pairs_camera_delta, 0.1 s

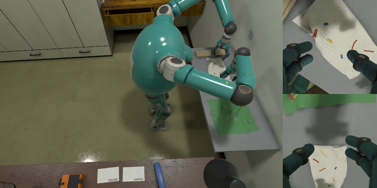R 577 -93 1055, 14 53 84, -99 9 11, 50, tips 0 -34 146, 12 33 147, -12 33 147. L 586 -285 1209, 8 56 83, 72 54 -44, 55, tips 0 37 145, 12 -35 147, -12 -36 147. Base. Camera 1840, -5 -53 -85

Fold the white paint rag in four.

R: position x=+1 y=+9 z=-8 rotation rx=+0.1 ry=-0.4 rz=+0.2 grip=-1 thumb thumb_x=+0 thumb_y=+1 thumb_z=+0 index index_x=+0 index_y=+0 index_z=+0 middle middle_x=+0 middle_y=-1 middle_z=+0 | L: position x=+6 y=+9 z=+0 rotation rx=+1.0 ry=+3.2 rz=+7.0 grip=+1 thumb thumb_x=+0 thumb_y=+0 thumb_z=+0 index index_x=+0 index_y=+0 index_z=+0 middle middle_x=+0 middle_y=+0 middle_z=+0
